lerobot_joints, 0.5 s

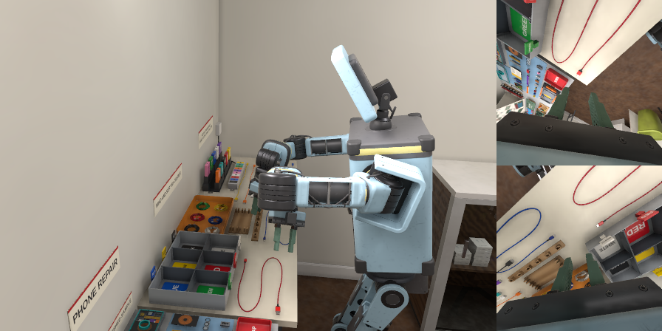R joints 87 9 -79 96 -111 97 97, 429 33 171, 16 3 -99, 22 97 6, 26. L joints 112 39 -115 135 -91 101 -147, 283 256 167, -3 50 -86, -88 -43 -22, 38. Torso joints 508. Base. Camera 123 1376 872, 23 -91 -35, -97 -26 3
{"right_j1.pos": 87.1, "right_j2.pos": 8.9, "right_j3.pos": -79.3, "right_j4.pos": 96.0, "right_j5.pos": -111.0, "right_j6.pos": 97.1, "right_j7.pos": 96.5, "right_grip.pos": 24, "left_j1.pos": 112.4, "left_j2.pos": 39.5, "left_j3.pos": -114.7, "left_j4.pos": 135.3, "left_j5.pos": -90.9, "left_j6.pos": 101.5, "left_j7.pos": -146.6, "left_grip.pos": 34, "t1.pos": 507.6, "forward.pos": 0.0, "left.pos": 0.0, "turn_left.pos": 0.0}

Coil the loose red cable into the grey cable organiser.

{"right_j1.pos": 87.1, "right_j2.pos": 9.0, "right_j3.pos": -79.3, "right_j4.pos": 96.1, "right_j5.pos": -111.0, "right_j6.pos": 97.1, "right_j7.pos": 96.5, "right_grip.pos": 24, "left_j1.pos": 112.4, "left_j2.pos": 39.4, "left_j3.pos": -114.7, "left_j4.pos": 135.3, "left_j5.pos": -90.9, "left_j6.pos": 101.5, "left_j7.pos": -146.5, "left_grip.pos": 34, "t1.pos": 507.5, "forward.pos": -4.0, "left.pos": 58.6, "turn_left.pos": -1.2}
